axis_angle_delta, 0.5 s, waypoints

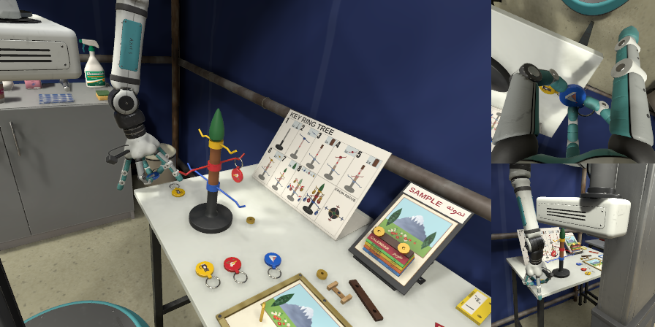R 371 90 803, 24 -17 -96, 66 75 3, 36, tips 0 -27 132, 99 -32 141, 15 21 132, -15 20 132, -91 -30 144. Base. Camera 35 -673 1291, 62 64 -45, 76 -64 11

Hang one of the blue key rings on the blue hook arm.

position: 1.5 2.4 2.0; rotation: -0.04 -0.58 -0.81 33.3; gripper: 2.2; thumb: 0.0 0.7 -0.4; index: 0.2 0.0 -0.1; middle: -0.5 -0.7 -0.4; ring: 0.5 -0.7 -0.4; little: 0.2 0.1 0.1
base: 0.0 0.0 0.0
